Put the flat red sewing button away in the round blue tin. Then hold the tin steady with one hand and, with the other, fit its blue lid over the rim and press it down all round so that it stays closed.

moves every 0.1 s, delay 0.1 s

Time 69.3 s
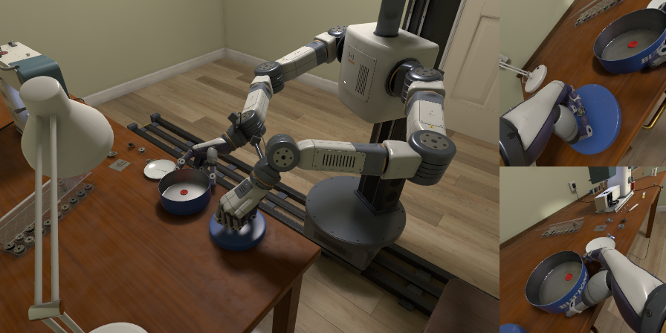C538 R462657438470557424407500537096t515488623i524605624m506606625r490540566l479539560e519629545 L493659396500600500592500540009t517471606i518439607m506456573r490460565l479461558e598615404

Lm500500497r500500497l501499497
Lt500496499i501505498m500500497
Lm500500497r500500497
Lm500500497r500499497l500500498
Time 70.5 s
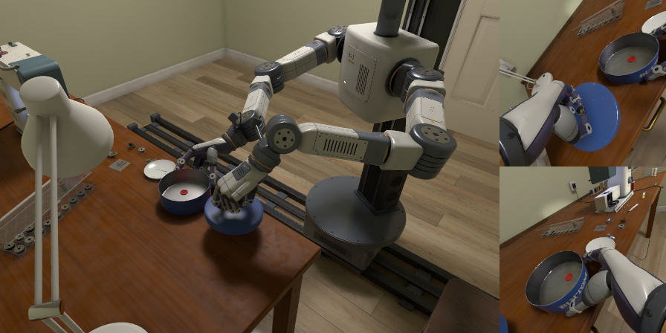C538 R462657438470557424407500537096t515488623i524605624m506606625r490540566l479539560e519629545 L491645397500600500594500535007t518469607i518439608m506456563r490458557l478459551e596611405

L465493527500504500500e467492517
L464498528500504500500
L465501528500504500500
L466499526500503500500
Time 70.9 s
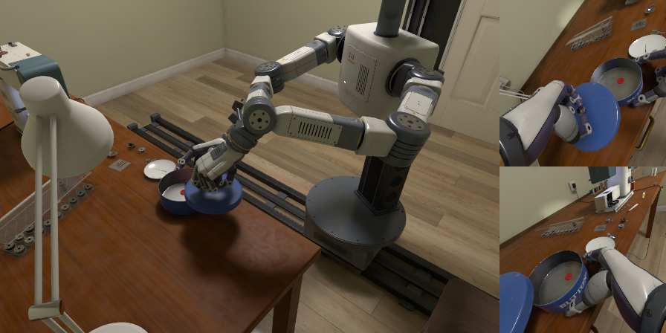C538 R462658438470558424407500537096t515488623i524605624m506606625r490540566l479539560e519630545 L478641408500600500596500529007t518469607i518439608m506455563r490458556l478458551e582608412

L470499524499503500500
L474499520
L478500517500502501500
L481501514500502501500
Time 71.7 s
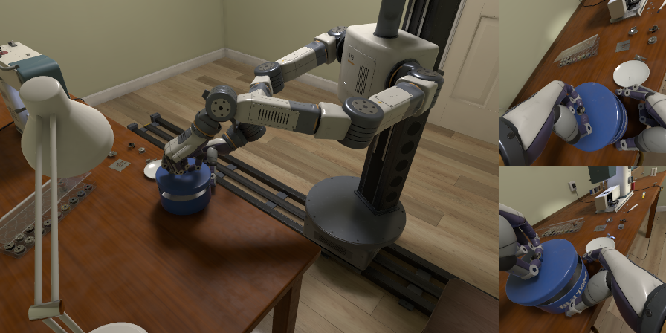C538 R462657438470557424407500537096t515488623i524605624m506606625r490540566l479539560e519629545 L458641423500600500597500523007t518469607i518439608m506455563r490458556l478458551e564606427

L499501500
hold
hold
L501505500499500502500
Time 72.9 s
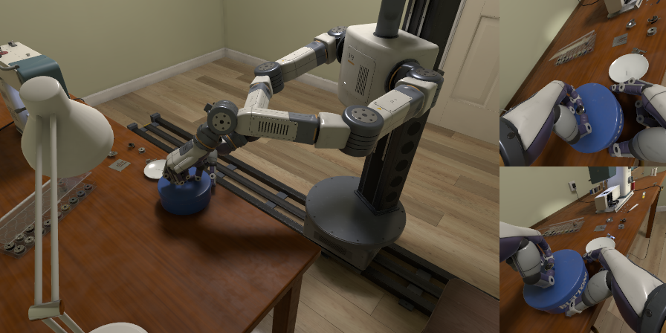C538 R462657438470557424407500537096t515488623i524605624m506606625r490540566l479539560e519629546 L458650423497600498597503523006t518468606i519439607m506455563r490458556l478458551e565611425

hold
Rt500511501i500486501m500488500
hold
Ri500492500m500488500
Rt501503501i500501500m500502500
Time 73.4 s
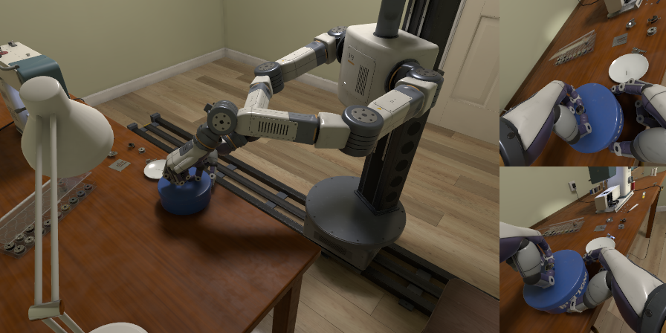C538 R462657438470557424407500537088t515494624i524597625m506597625r490540566l479539560e519629546 L458650423497600499597503523006t518468606i519439607m506455563r490458556l478458551e565611425

Rt501504502i500500501m500504500r500501498l500500498
Rt501506502i500496501m501500500r500500497
Rt501508501i500493501m500497500l501500497
R499500500500501500500r500500497
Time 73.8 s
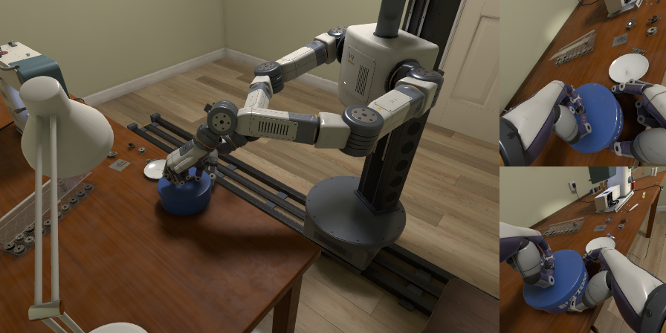C538 R462657438470557424407500537087t514495625i524597625m506598625r490540565l478539558e519629546 L458650423497600498597503523006t518468606i519439608m506455563r490458556l478458551e565611425

Ri500495500l501501498 L501501501
Rr500501498 L501503501
Rt502508501l500501499 L501506501
L502508501
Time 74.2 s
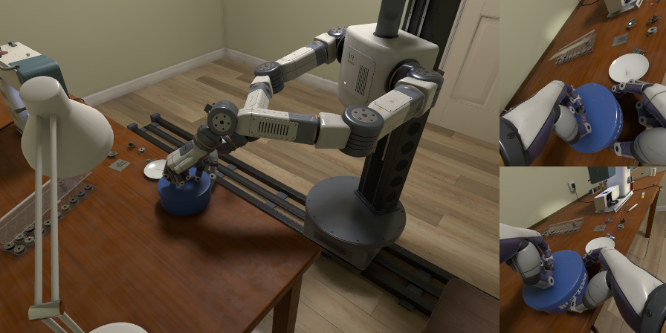C538 R462657438469557424407500537085t514495624i524596625m506595626r490540562l479540556e519629545 L458650423497600499597503523006t517468606i518439607m506455563r490458556l478458551e565611425

L502510501
L502512501
L502514501
L502516501
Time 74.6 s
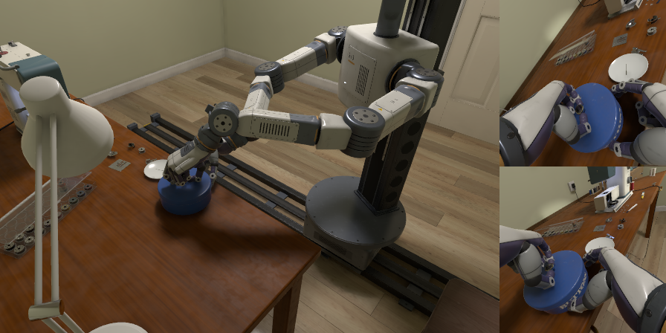C538 R462657438469557424407500537084t514496624i524596625m506595626r490541561l479540555e519629545 L458651424496600499597504523005t517467605i518438607m506455563r490458556l478458551e566612424

R499502499 L499501499500500500500
L499501499500500499500
Rt504507501i500496501
hold
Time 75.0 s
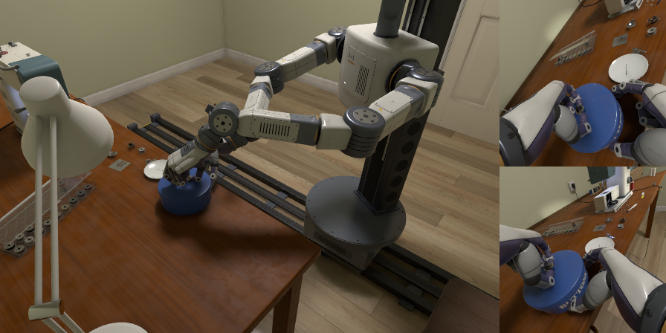C538 R462657438469557424407500537085t514495624i524596625m506595626r490541561l479540555e519630546 L458651424496600499597504523005t518467605i519439607m506455563r490458556l478458551e566611424

hold
hold
R500501500 L500500500
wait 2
R499500499
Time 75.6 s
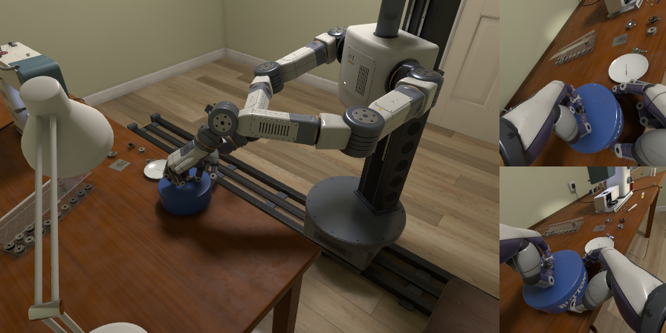C538 R462657438469557424407500537084t515496624i524596625m506595626r490541561l479540555e519630546 L458651424497600499597504523005t518468606i519439607m506455563r490458556l478458551e566611425

R500500500
hold
L500500500
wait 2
Rt501503501i499498500 Li500502499
R499500499t500499500i500500501 Lt500499500i500501500
Rt500498500i500502500m500502500 Lt500502500i500498500
Rt500496500i500505500m500505500 Lt500505501i500496500
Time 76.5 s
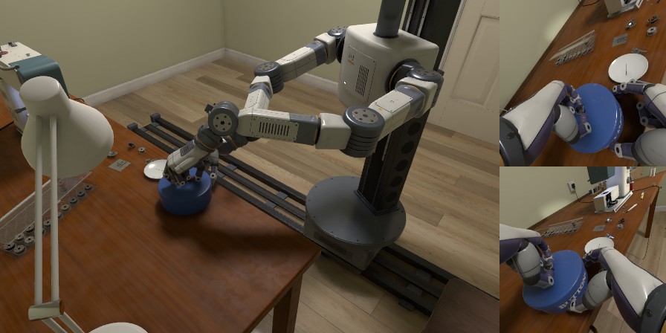C538 R462657438469557424407500537086t515495624i523596626m506595626r490541561l479540555e519630546 L458651424497600499597504523006t517467606i518439608m506455563r490458556l478458551e565611425

Rt501491498i500510498m500511500r500500501l500500501 Lt499511501i499489499m500501503r500501502l500501501
Rt501492498m500510500r500500502l500500502 Lt499513502i498488500m500500506r500502506l501503503
Rt500496499i500505499r500499503 Lt499513502i499492500m500500506r500501505l500501504
Rt500500501r500500502l500500502 Lt499509500i499498500m500500506l501501503
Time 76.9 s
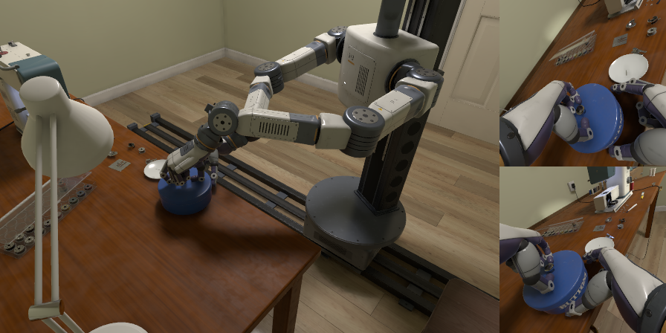C538 R462657438469557424407500537096t515486622i523606624m506605626r490541563l478540557e519630546 L458650424496600499597504523021t517478606i517427607m506456567r490459559l478460553e566611425

Rr500500502 Li500501500m500501505r500500502l501500506
Rr500500502 Lm500501504r500500502
Rl500499501 Lt501502499m500500503
Lt502501499r500500502
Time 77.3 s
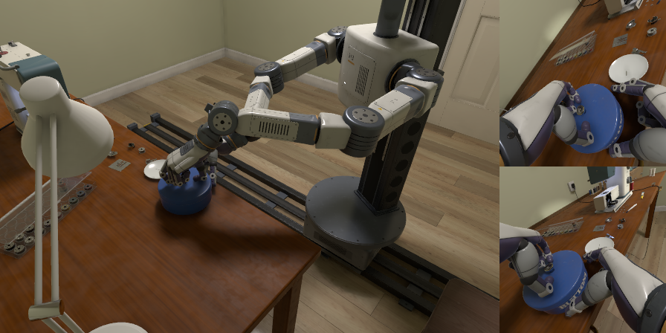C538 R462657438469557424407500538096t515487623i524606624m506606626r490540566l478540558e519630546 L458650424497600499597504523026t516483607i517427607m506457573r490459563l479460559e565611425

Lt502500499r500500502
Rl501500501 Lr500500502
Rl501500501 Lt502499499r500500502
hold
hold
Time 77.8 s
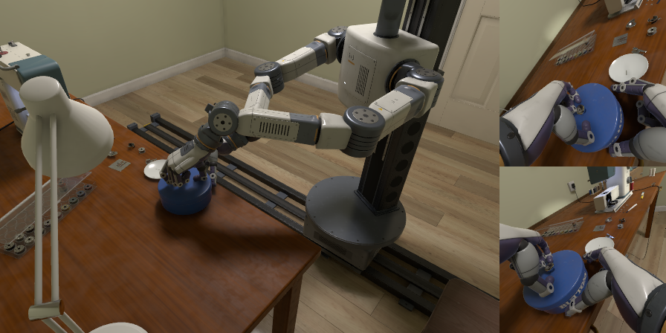C538 R462657438469557424407500537096t515488623i524606624m506606626r490540566l479539559e519630546 L458650423497600499597504523025t517482606i517427607m506456574r490459565l479460559e566611425

Lt501499500
hold
Lt500499500
hold
R500500501 Lt499499500
R501500504 Lt499499500
R502499508 Lt498499501
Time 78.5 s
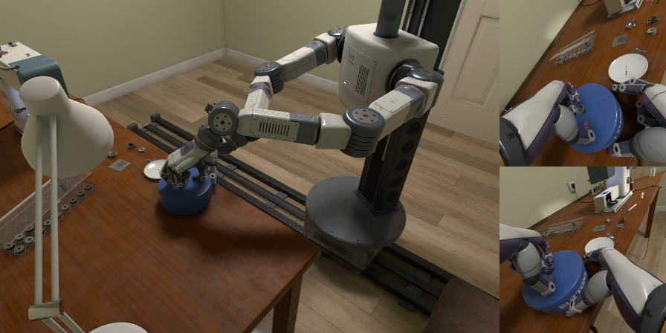C538 R462657438469557424407500537096t515488623i524606624m506606626r490540566l479539560e519630546 L458651424497600499597504523023t518480606i517427607m506456574r490459566l479460559e566611425

R504498511
R505497514 Lt498499501
R507495517 L500497499
R507493520 L500490499499500499500
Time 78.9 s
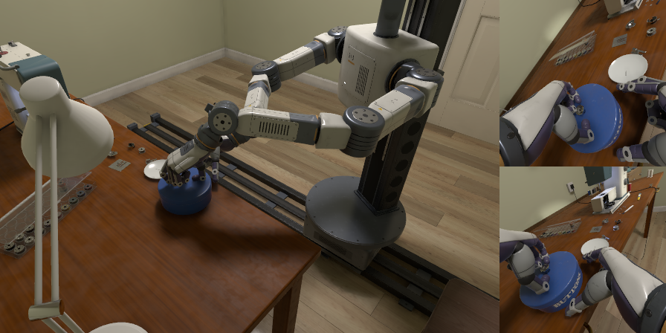C538 R464656443469557424407500538096t515488623i524606624m506606626r490540566l479539560e516631551 L458650424497600499597504523022t517479606i517427607m506456574r490459566l479460559e565611425

R508489522 L503479499
R509485523e488493524 L507469499
R509482522 L516465494t501500500
R508483518 L526467490
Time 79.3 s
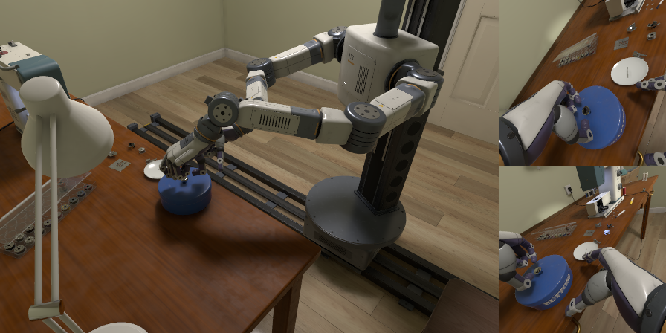C538 R467652451469557424407500538096t515488623i524606624m506606626r490540566l479539560e511630561 L459643423497600498597503523022t516479607i517427607m506456574r490459566l479460559e566607424

R506486514 L530473488
R504488511 L527479489
R503492508 L518487493
R501497504
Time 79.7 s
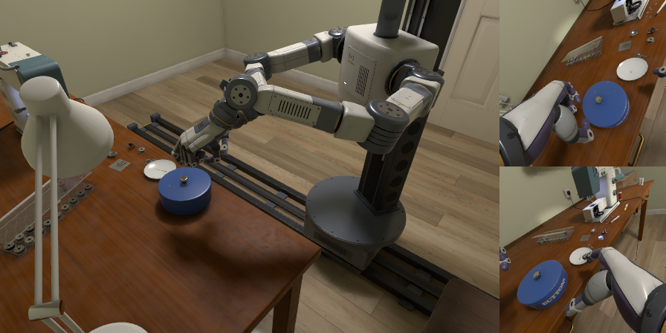C538 R470646458469557424407500538096t515488623i524606624m506606626r490540566l479539560e509628567 L470631419497600498597503523022t517478607i517428607m506456574r490459566l479460559e575603417

hold
hold
L500500500
hold
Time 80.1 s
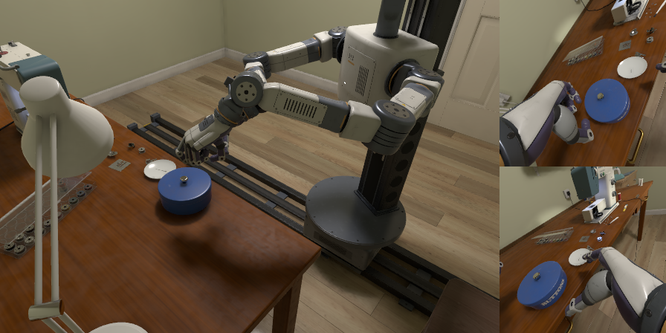C538 R470645459469557424407500538096t515488623i524606624m506606626r490540566l479539560e508627568 L472630418497600498597503523022t517478607i517428607m506456574r490459566l479460559e577603416

R500500500
hold
hold
hold
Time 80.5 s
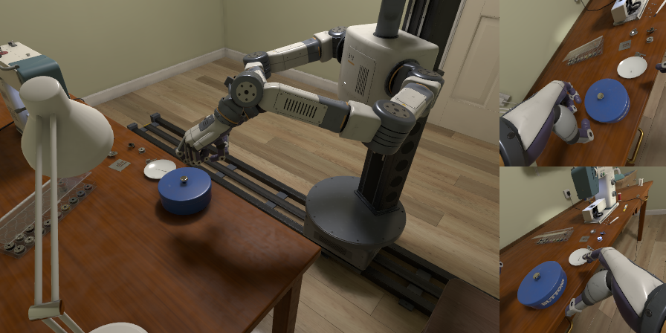C538 R470645459469557424407500537096t515488623i524606624m506606626r490540566l479539560e508627568 L472630418497600498597503523022t517478607i517428607m506456574r490459566l479460559e577603416

hold
hold
hold
hold
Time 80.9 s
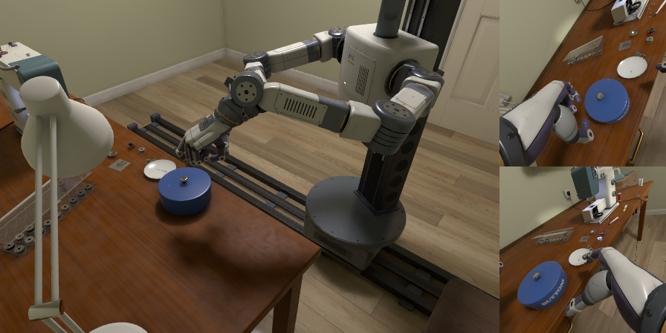C538 R470645459469557424407500537096t515488623i524606624m506606626r490540566l479539560e508627568 L472630418497600498597503523022t517478607i517428607m506456574r490459566l479460559e577603416

done
